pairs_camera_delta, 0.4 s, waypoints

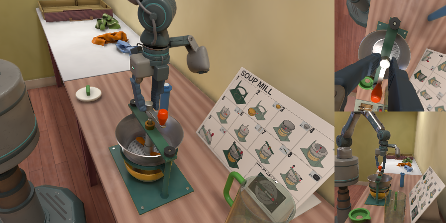R -40 -20 675, -8 80 60, 88 -23 42, 25. Camera 1413, 8 -80 -60

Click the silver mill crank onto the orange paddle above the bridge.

position x=+3 y=+17 z=-11 rotation rx=+0.0 ry=+0.3 rz=+0.2 grip=-25
